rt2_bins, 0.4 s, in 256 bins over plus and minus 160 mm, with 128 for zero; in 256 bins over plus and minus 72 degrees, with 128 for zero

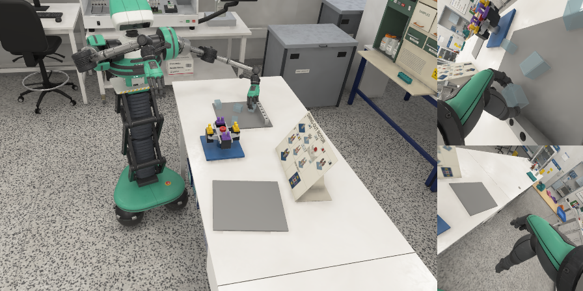R 556 -43 454, 0 0 -100, 100 0 0, 96, tips 15 -12 123, 21 106 124, 4 106 125, -13 107 122, -28 104 102. L 294 681 54, 16 15 -98, -66 76 0, 50, tips 15 -13 124, 24 -78 125, 6 -78 125, -10 -40 63, -21 -40 57. Base. Camera 1930 -483 1245, -69 39 -61, 46 89 5

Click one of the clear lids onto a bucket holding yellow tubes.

0 128 128 128 128 128 128 0 128 128 128 128 128 128 128 128 128 128 128 128 128 128 128 173 99 160 128 128 138 164 128 128 128 128 130 128 128 130 127 128 128 125 129 128 126 128 128 128
